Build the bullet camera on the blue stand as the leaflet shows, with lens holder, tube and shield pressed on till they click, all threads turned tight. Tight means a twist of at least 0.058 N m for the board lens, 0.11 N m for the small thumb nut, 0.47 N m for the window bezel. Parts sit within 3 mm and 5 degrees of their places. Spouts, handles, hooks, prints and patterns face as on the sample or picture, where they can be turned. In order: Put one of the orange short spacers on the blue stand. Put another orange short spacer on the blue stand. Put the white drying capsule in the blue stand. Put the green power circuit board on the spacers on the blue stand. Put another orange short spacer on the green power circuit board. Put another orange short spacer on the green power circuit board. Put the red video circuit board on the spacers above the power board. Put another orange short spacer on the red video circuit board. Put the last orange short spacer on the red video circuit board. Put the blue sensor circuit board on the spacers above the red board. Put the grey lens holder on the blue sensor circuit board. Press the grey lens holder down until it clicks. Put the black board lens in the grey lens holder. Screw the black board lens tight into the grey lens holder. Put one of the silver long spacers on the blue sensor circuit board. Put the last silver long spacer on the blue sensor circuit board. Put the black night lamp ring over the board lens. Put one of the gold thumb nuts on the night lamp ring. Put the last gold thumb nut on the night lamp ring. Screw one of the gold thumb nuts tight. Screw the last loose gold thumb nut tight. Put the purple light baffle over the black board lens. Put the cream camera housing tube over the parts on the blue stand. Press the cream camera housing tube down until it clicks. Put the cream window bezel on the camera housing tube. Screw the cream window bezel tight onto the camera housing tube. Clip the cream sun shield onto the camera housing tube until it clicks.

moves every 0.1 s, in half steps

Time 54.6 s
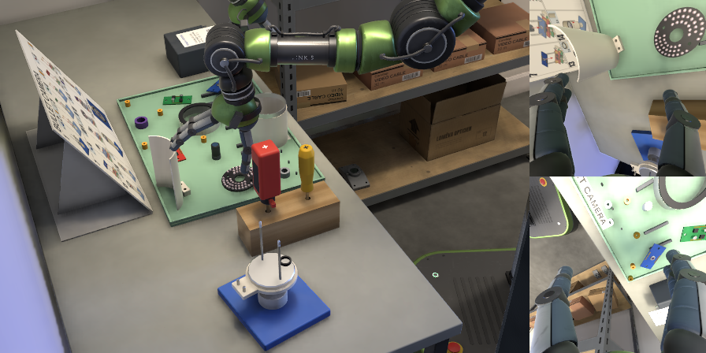C539 R478731645500600500400500499126t500425646i512574647m488574647e542644649 L461726541452588500588548501126t500575645i512426647m488426647e559664542

R508496500 L502498500
R508490500e494486501 L502492500
R506476501e494470501 L502478500e494474501
R506458501e496460501 L504458501e494460501
R506442501e498450500 L504444501e496448501
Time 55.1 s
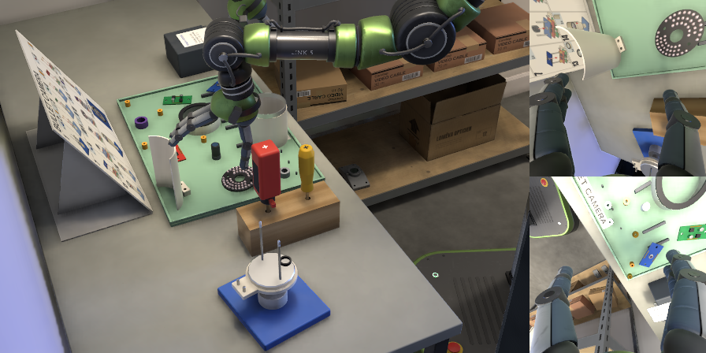C539 R478727645500600500400500499126t500425646i512574647m488574647e542642649 L461722541452588500588548501126t500575645i512426647m488426647e559661542

R510438500e498442500 L504440501e494442501
R508444500e492430500 L504448499e494436501
R508462500e490442500 L504464499e492452500
Re490460500
L502494500
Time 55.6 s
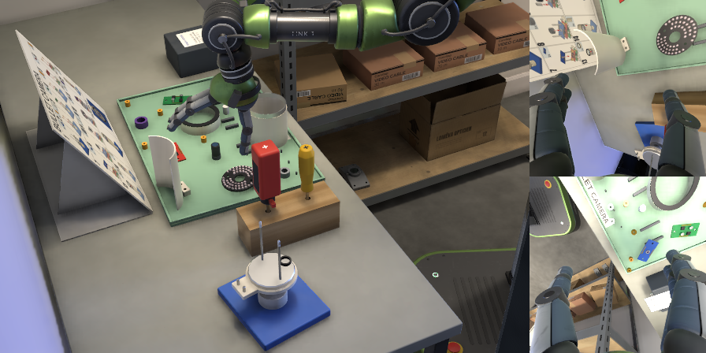C539 R478719645500600500400500499126t500425646i512574647m488574647e542633649 L461715541452588500588548501126t500575645i512426647m488426647e559652542

hold
hold
hold
hold
hold
R504502501499500504500
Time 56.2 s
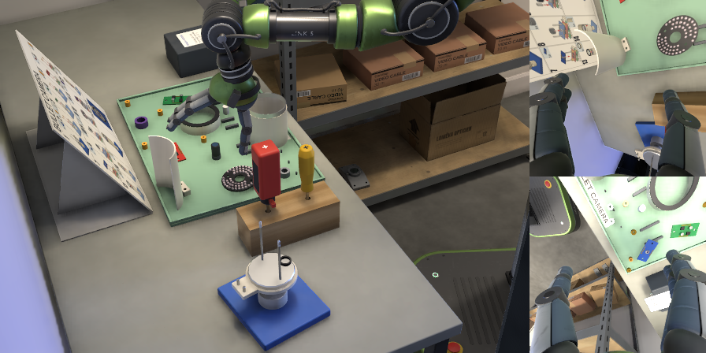C539 R478719645500600500400500499126t500425646i512574647m488574647e542633649 L461715541452588500588548501126t500575645i512426647m488426647e559652542

R498514500499500512500
R492526500499500520500
R488534499499500529500
R488534499499500533500
R492528498499500531500
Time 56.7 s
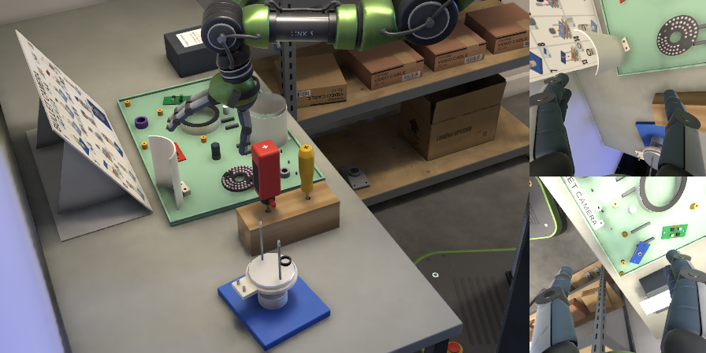C539 R475724645487599500401487499126t500425646i512574647m488574647e549642649 L461715541452588500588548501126t500575645i512426647m488426647e559652542

R496518499498500524500
hold
hold
hold
R502500500
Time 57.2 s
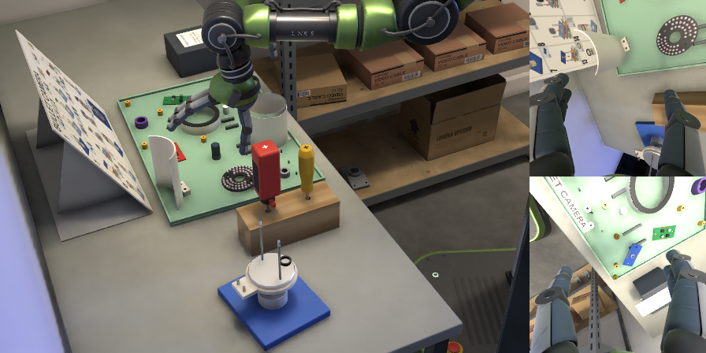C539 R474727645477597499403477499126t500425646i512574647m488574647e555649650 L461715541452588500588548501126t500575645i512426647m488426647e559652542

hold
hold
R524512504 L519496515503484495500t500493500i500507500m500507500
R547528509500498498500 L532494530505466487500t500488500i500512500m500512500
R583552515499498496500 L546494548510448482500t500488500i500512500m500512500
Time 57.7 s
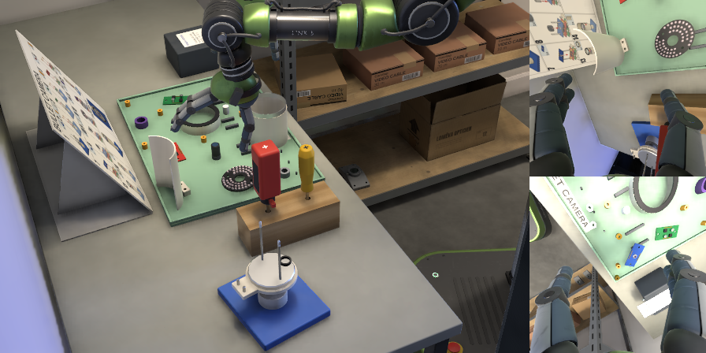C539 R476729645477597499403477499126t500425646i512574647m488574647e557651650 L463715543455589497589545508119t500569646i512433647m488433647e560652543

R607566519499496496500 L553494554513436478500t500489500i500511500m500511500
R630580522499496496500 L555496556515428479500t500489500i500511500m500511500
R644584524499494498500 L552498551518426477500t500489500i500511500m500511500
R653582521499494498500 L545500545522424478500t500489500i500511500m500511500
R659578521499494496500 L538500540525426481500t500489500i500511500m500511500
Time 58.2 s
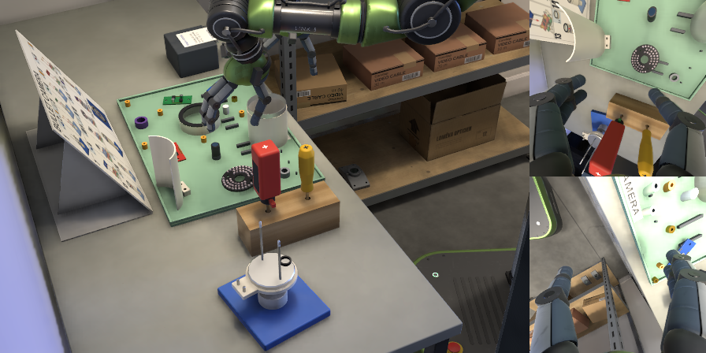C539 R501744649479598497402479496126t500425646i512574647m488574647e580667652 L473714553472595489579530553085t500552646i512449647m488449647e562654546

R662572517497494493500 L531502536527426482500t500489500i500511500m500511500
R665568516498494491500 L528504531529426480500t500489500i500511500m500511500
R665566516498492489500 L522504528532428479500t500489500i500512500m500512500
R665566514498492489500 L517502524534428477500t500488500i500512500m500512500
R663570514496492491500 L511500521534430477500t500488500i500512500m500512500
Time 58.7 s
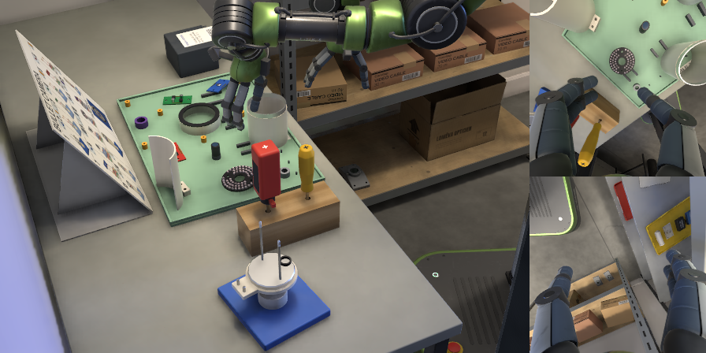C539 R534759653485599495402485491126t500425646i512574647m488574647e608676653 L478715560489599499544506590052t500535646i512466647m488466647e563655544

R661576515496492493500 L508498518536432478500t500487500i500513500m500513500
R657582514497492495500 L505496514534440479500t500494500i500505500m500505500
R653590513497492497500 L504496511529450482500t500490497i500508498m500508498
R649596514497490497500 L503496507519468488500t500496500i500504500m500504500
R646602516496488499500 Lt500491497i500507498m500507498
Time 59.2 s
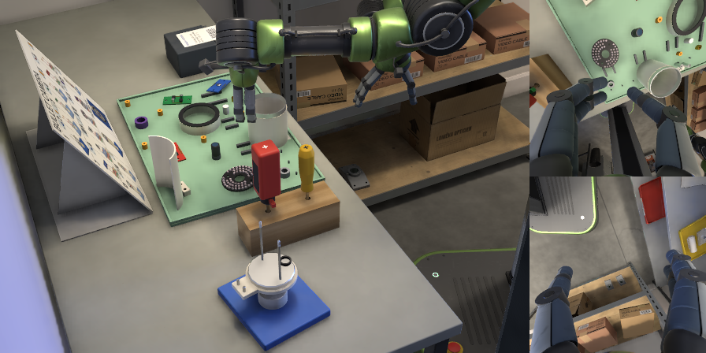C539 R565776655489599491402488486126t500425646i512574647m488574647e630676653 L479715563500598518505482598025t500521645i512479646m488479646e565656540

R642606515498486500500 Lt500482492i500515495m500515495
R640610514498486500500 Lt500497499i500502499m500502499
R637612513498482500500 Lt500493498i500506499m500506499
R635612513498478500500 Lt500510505i500494503m500494503
R629604510498474500500
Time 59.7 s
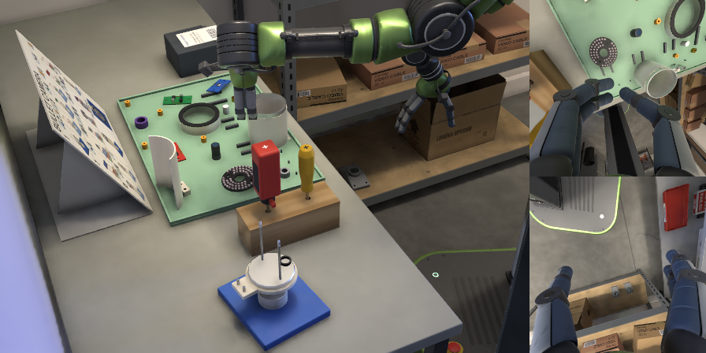C539 R593799658491599488404488475126t500425646i512574647m488574647e636675651 L479715563501598520502480598008t500512642i512486645m488486645e565656540

R619594509498474500500 Li500495502m500495502
R597572506496474499500 Lt500504501
R573552503497478497500
R543528502
R522514501500492498500
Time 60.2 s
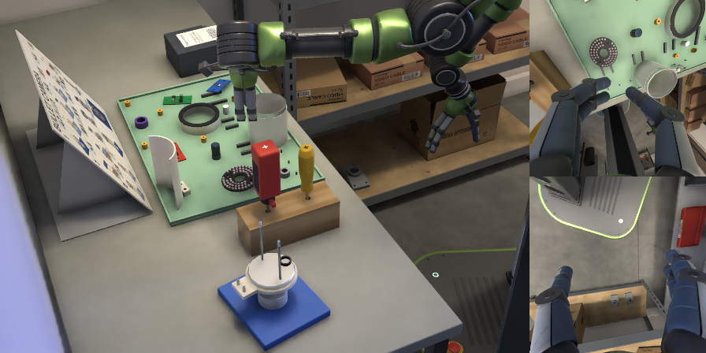C539 R612813659494599484409488460126t500425646i512574647m488574647e630676650 L479715563500598520502480598021t500520645i512482646m488482646e565656540

hold
hold
hold
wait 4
L504498501
hold
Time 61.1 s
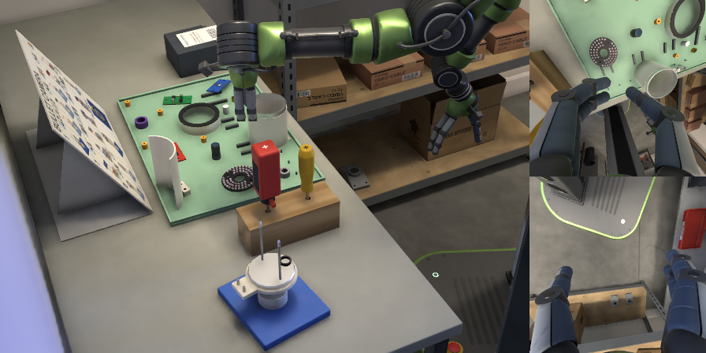C539 R613814660494599485410488459126t500425646i512574647m488574647e629676651 L479715563500598520502480598021t500520645i512482646m488482646e565656540

hold
hold
hold
B502499500
L502498499 B507494498
B515488496
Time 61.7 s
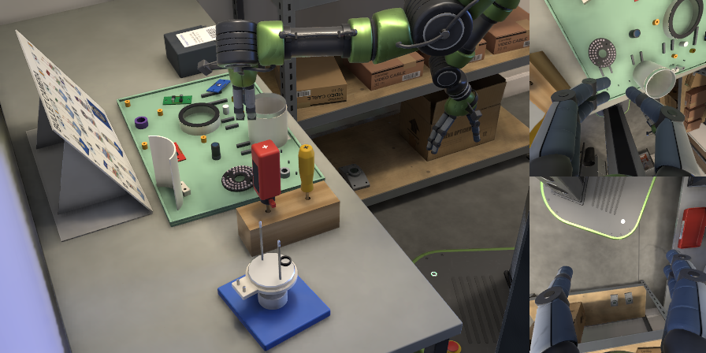C539 R612814661494599485409488459126t500425646i512574647m488574647e628676652 L478714565500598520503480598021t500520645i512482646m488482646e564657541

B524481494
B532475492
L494502509 B538469491
B544465490
B548462488
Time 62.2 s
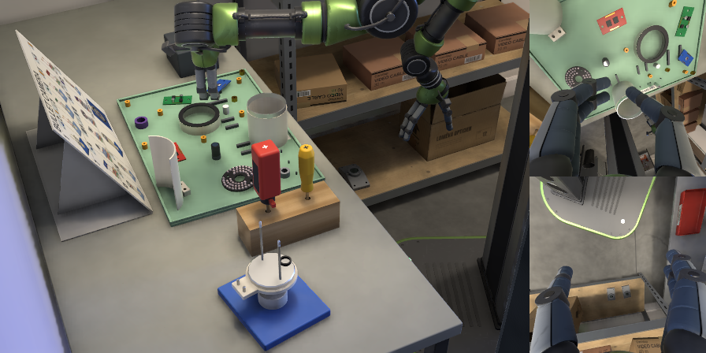C539 R593814677494599485408488462126t500425646i512574647m488574647e612676666 L457715586501598520506480598021t500520645i512482646m488482646e544656557

B551460487
B552458487
B553457487
B553457487
B551459487
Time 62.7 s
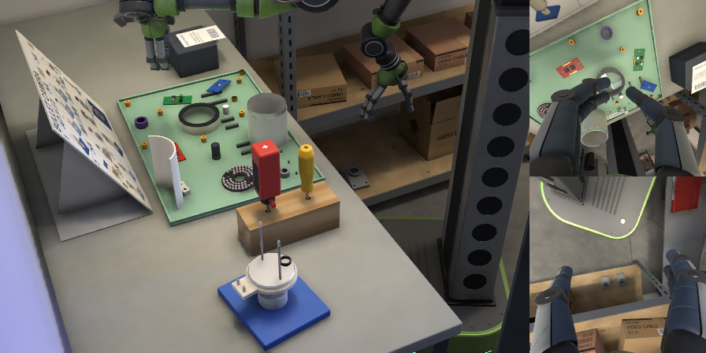C539 R569814702493599485406488467126t500425646i512574647m488574647e588676690 L428715618502598519511480597021t500520645i512482646m488482646e514657584

B548462488
B543466489
B538470491
B531475493
B524481494
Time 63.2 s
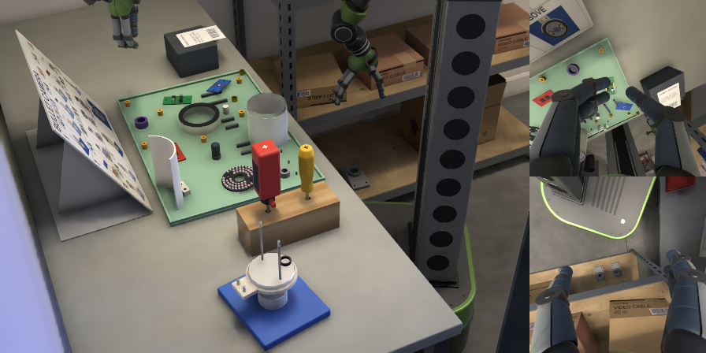C539 R552814722493599485405488470126t500425646i512574647m488574647e569676709 L408715642503598519514481597021t500520645i512482646m488482646e492657607

B516488496
B508494498
hold
hold
hold
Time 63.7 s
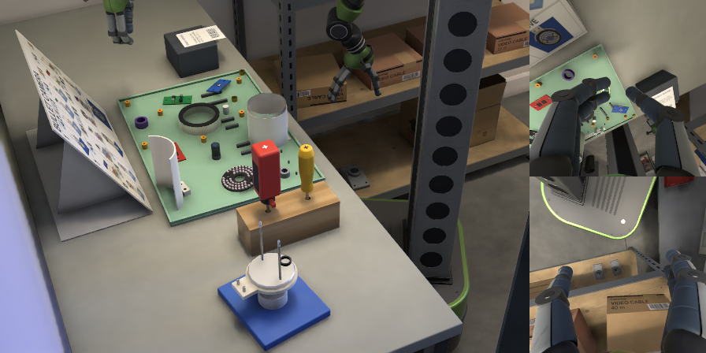C539 R550814724492599485405488470126t500425646i512574647m488574647e566676713 L406714645503598519515480597021t500520645i512482646m488482646e488657611

hold
hold
hold
hold
hold
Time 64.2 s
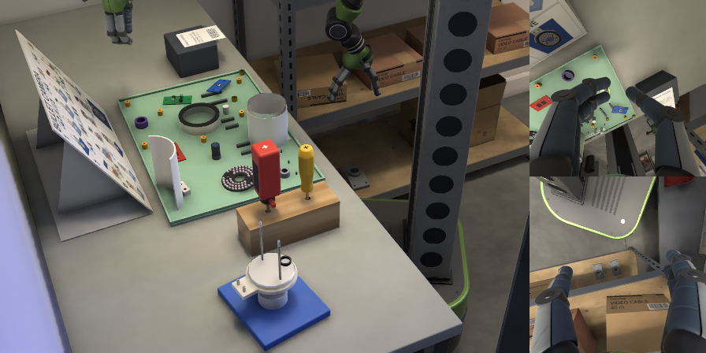C539 R550814724493599485405488470126t500425646i512574647m488574647e565676713 L405715646503598519515481597021t500520645i512482646m488482646e488657611

hold
L517492488496496501500
L530492476492492500500
L546514463485484501500
L556542454481478502500
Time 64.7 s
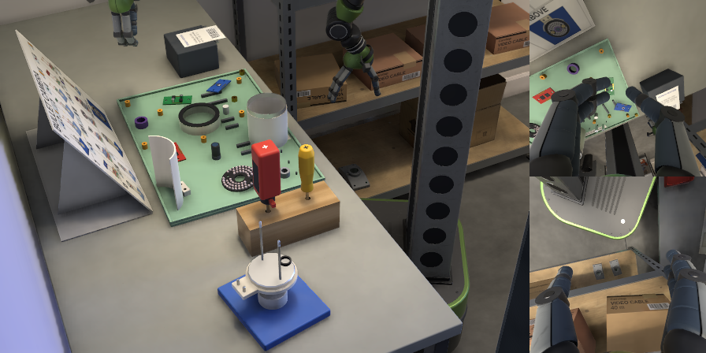C539 R550814724493599485405488470126t500425646i512574647m488574647e565676713 L410715641502599514510486598021t500520645i512482646m488482646e492660611

L557572450479472501500
L553592451478470499500
L545604455480466497500
L538610460482466498500
L535608465484466498500
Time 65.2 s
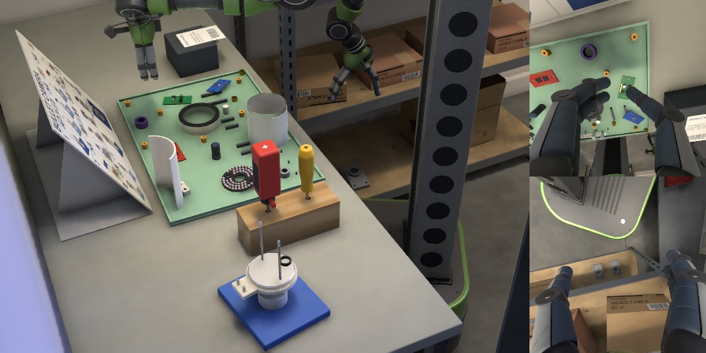C539 R550814724493599485405488470126t500425646i512574647m488574647e565676713 L420735632501600501487499599021t500520645i512482646m488482646e506668609

L532602468486468499500
L524582475490474500500
L519562482494482501500
L511536490
L507518496498494500500
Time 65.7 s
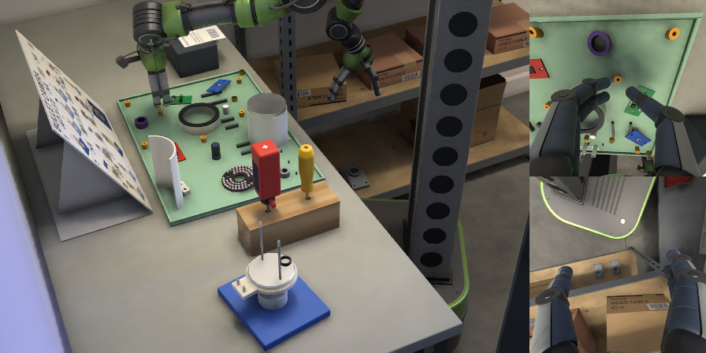C539 R550814724493599485405488470126t500425646i512574647m488574647e565676713 L423749628502600496473505596021t500520645i512482646m488482646e510670609

hold
hold
hold
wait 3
L504514501
L506528499
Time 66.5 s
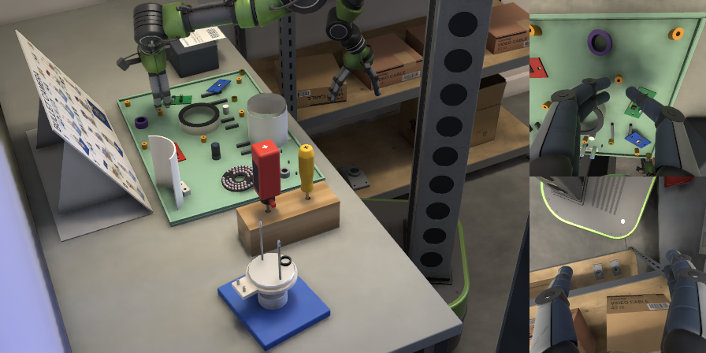C539 R550814724493599485405488470126t500425646i512574647m488574647e565676713 L424751628503600495472505596021t500520645i512482646m488482646e510670609

L506534499
L504528499
L502522500
L502518500
L502516500
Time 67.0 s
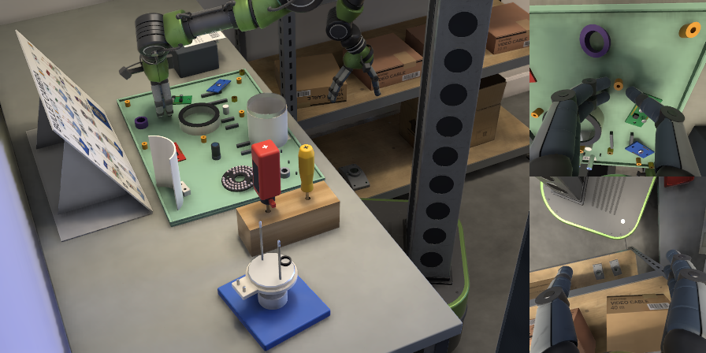C539 R550814724493599485405488470126t500425646i512574647m488574647e565676713 L424756628503600495472505596021t500520645i512482646m488482646e508669609

L502514500
L502512499
Lt500501501
Lt500502502
Lt500503502
hold
Lt500504502
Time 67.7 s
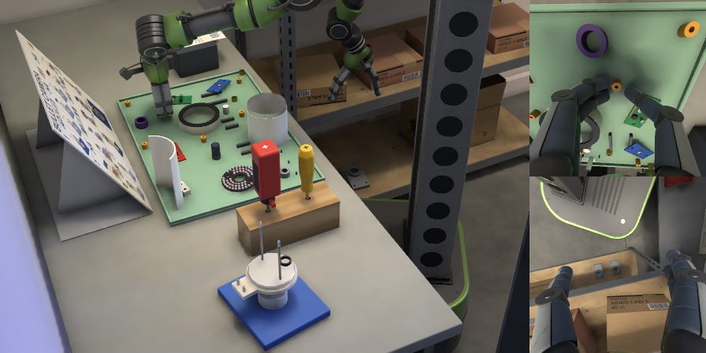C539 R550814724492599485405488470126t500425646i512574647m488574647e565676713 L424756628502600496472504596019t500518645i512482646m488482646e508669609

L505510497498500500500
Lt500505502
hold
Lt500505503
Lt500506503
L503506497
L503504497
L503502497t500507502
L502500499t500496500i500505500m500505500
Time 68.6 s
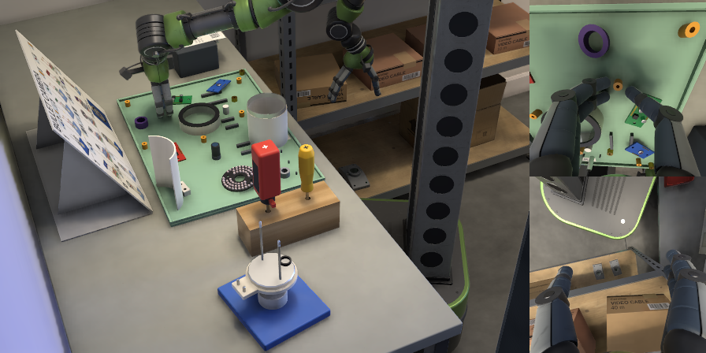C539 R550814724492599485405488470126t500425646i512574647m488574647e565676713 L424756628502600496472505596021t500520646i512482646m488482646e508669609

Lt500494500
Li500505500m500505500
Lt500493499i500505500m500505500
L505502497t500493499i500505500m500505500
Lt500494499i500505500m500505500
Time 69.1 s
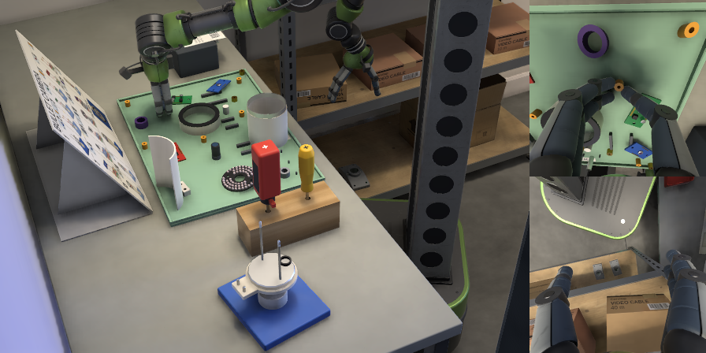C539 R550814724493599485405488470126t500425646i512574647m488574647e565676713 L424756628502600495472505596007t500512646i512488647m488489647e508669609

Lt500499500i500501500m500505500
Lm500505500
Lt500498499i500503499m500501500
Lt500497499
hold
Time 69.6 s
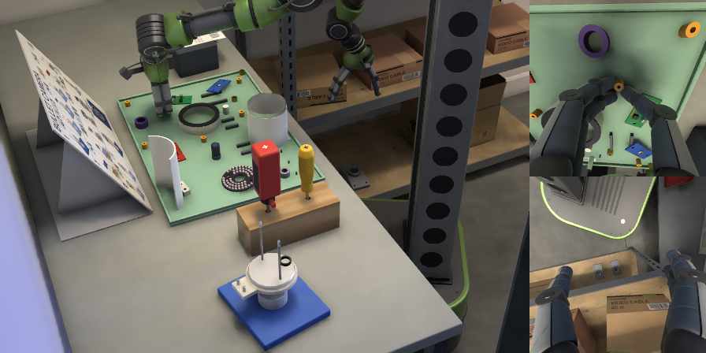C539 R550814724493599485405488470126t500425646i512574647m488574647e565676713 L424756628502600495472505596005t500512646i512488647m488493647e508669609

hold
L505482497
L506462493500498500500
L511438472500492500500
L519426447500488500500
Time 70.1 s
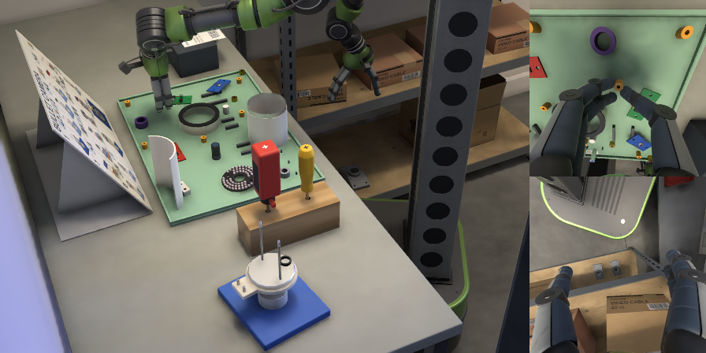C539 R550814724493599485405488470126t500425646i512574647m488574647e565676713 L425750625502600495470505595004t500512646i512488647m488492647e511670609

L528424416500484500500
L535426395500482500500
L536430381500482500500
L537434375498482500500
L536438373499480498500
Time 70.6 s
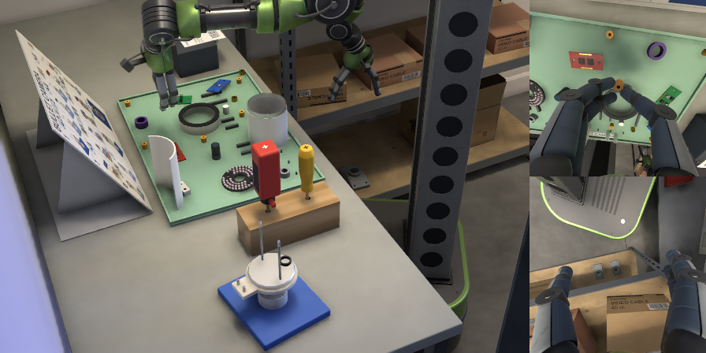C539 R550814724492599485405488470126t500425646i512574647m488574647e565676713 L431736604502600496459505591004t500512646i512488647m488492647e522673604

L538442371499480498500
L536444371500478500500
L539446369500478500500
L539448369498476500500
L541450368498476500500
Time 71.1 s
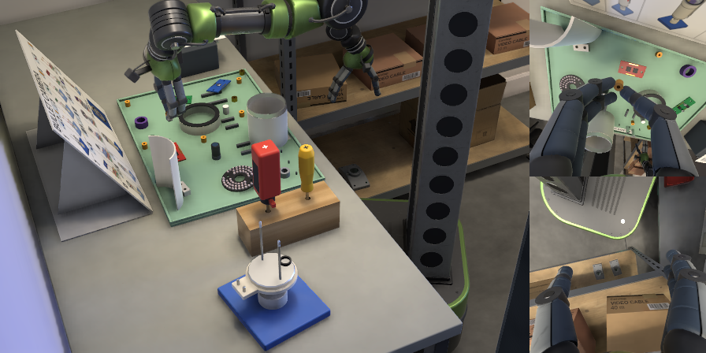C539 R550814724493599485405488470126t500425646i512574647m488574647e565676713 L438725577503600497445504583004t500512646i512488647m488492647e525674599

L541450368498474500500
L541452368499474498500
L543454368499472498500
L545456369498470500500
L551458370498470500500
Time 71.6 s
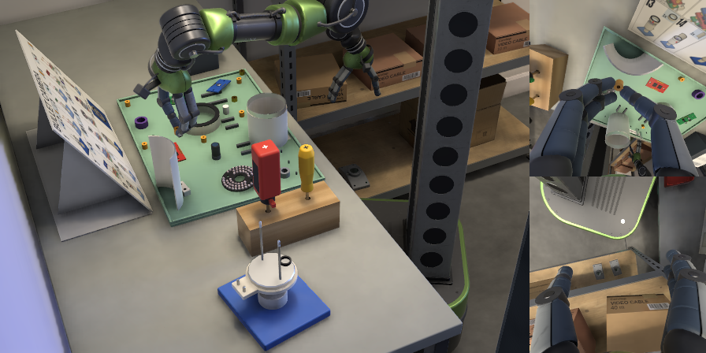C539 R550814724493599485405488470126t500425646i512574647m488574647e565676713 L446716550504600497430505571004t500512646i512488647m488492647e525673592

L553460369500470500500
L557462370500468500500
L559466370500468500500
L563470373498468500500
L566474374498468500500
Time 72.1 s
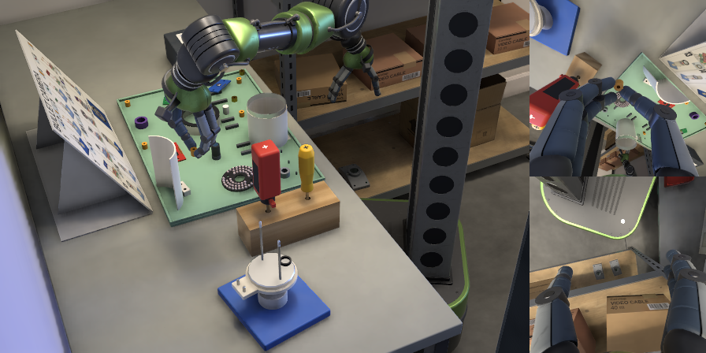C539 R550814724493599485405488470126t500425646i512574647m488574647e565676713 L458709524504600499416505554004t500512646i512488647m488492647e524670582

L574480378498466500500
L578484379498466500500
L583490382498466500500
L588496385498468500500
L591504392500468500500
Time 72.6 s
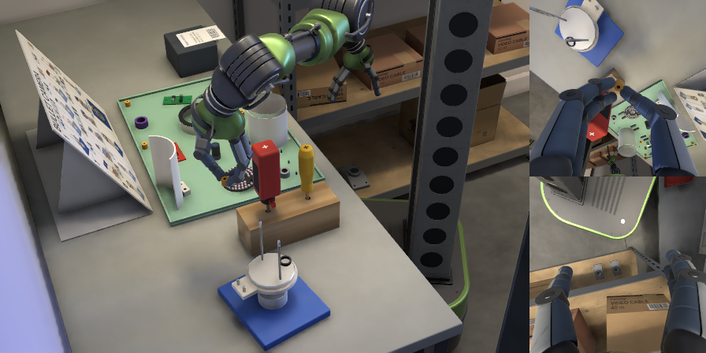C539 R550814724493599485405488470126t500425646i512574647m488574647e565676713 L474707499505600499406505533004t500512646i512488647m488492647e526667570

L590514404500470500500
L575520425498476500500
L557522450498482500500
L533516473498488500500
hold
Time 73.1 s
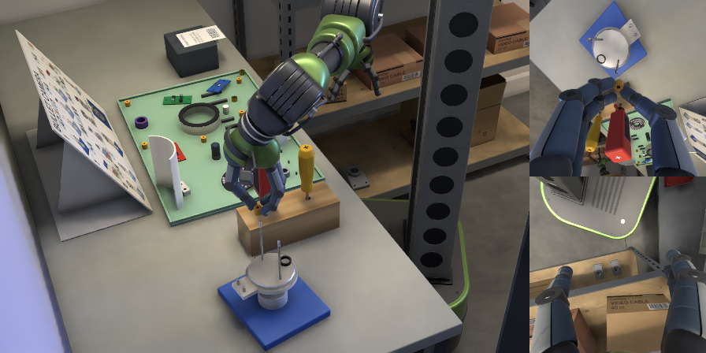C539 R550814724492599485405488470126t500425646i512574647m488574647e565676713 L486711486505600500402505519004t500512646i512488647m488492647e530665564

L507502497
hold
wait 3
L501498502
L501498504
hold
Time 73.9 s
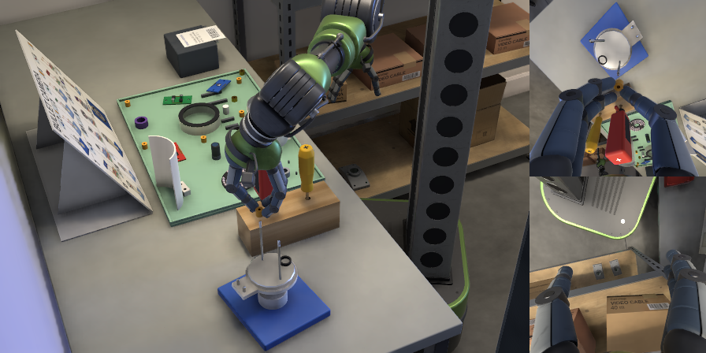C539 R550814724493599485405488470126t500425646i512574647m488574647e565676713 L486711486505600500402505518004t500512646i512488647m488492647e530665564

hold
hold
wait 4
L502500492495500495500
L502502484492500492500
L502508484
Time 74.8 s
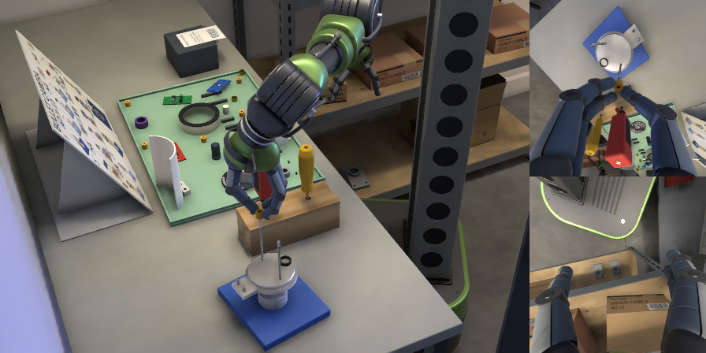C539 R550814724493599485405488470126t500425646i512574647m488574647e565676713 L486712484508600497402508518004t500512646i512488647m488492647e529664563

L500518490
L501534496
L502550500
L501564502
L501574502
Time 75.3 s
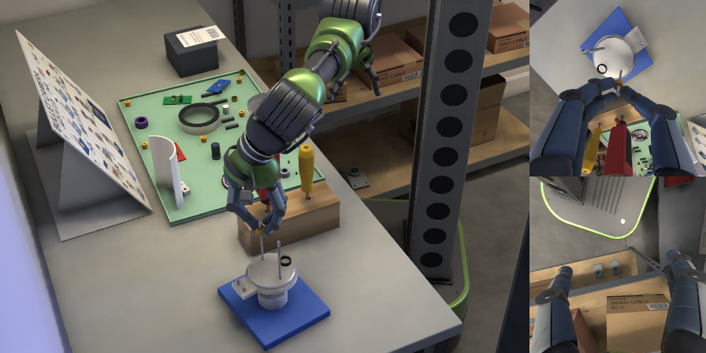C539 R550814724493599485405488470126t500425646i512574647m488574647e565676713 L486719483509600497402509518004t500512646i512488647m488492647e529664563

L501578502
L501576502
L501562502498500500500
L501546502t500499500
L501526502i500501500
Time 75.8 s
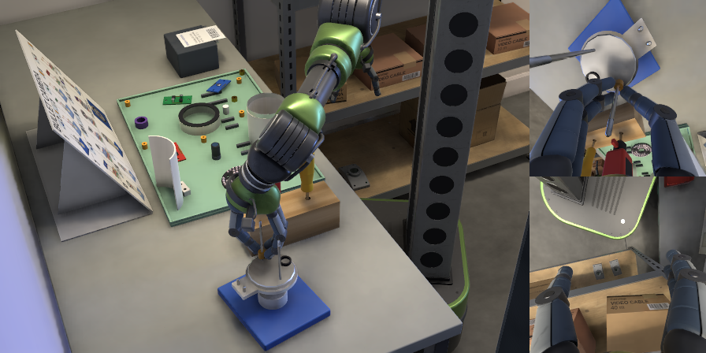C539 R550814724493599485405488470126t500425646i512574647m488574647e565676713 L486734483509600496402510518004t500512646i512488647m488492647e529664562

Lt500501500i500499500m500499500
Lt500502500i500498500m500497500
Lt500504500i500496500m500496500
Lt500505500i500495500m500495500
Lt500503500i500497500m500494500
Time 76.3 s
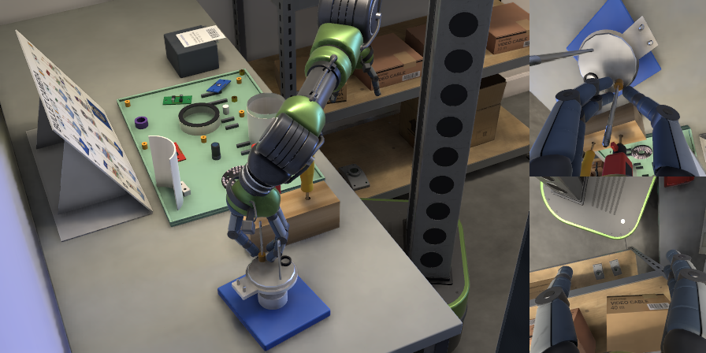C539 R550814724493599485405488470126t500425646i512574647m488574647e565676713 L486735484509600496402510518013t500516646i512484648m488488647e529664562

Li500499499
hold
hold
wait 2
L502470500
L502442500
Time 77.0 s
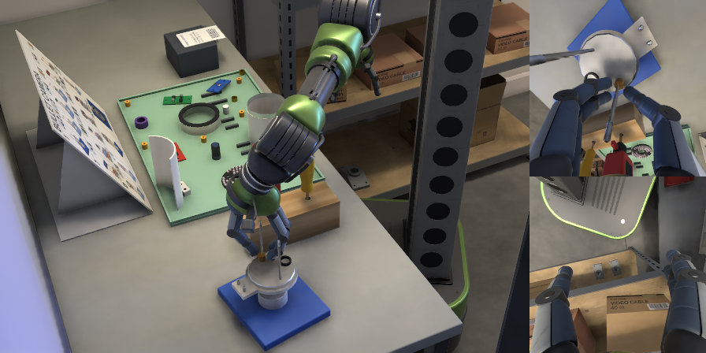C539 R550814724493599485405488470126t500425646i512574647m488574647e565676713 L486733483509600496402510518016t500517646i512484647m488484647e529664563

L502410500
L501394502
L494388507500504500500
L481392518502508500500
L455412545502520500500
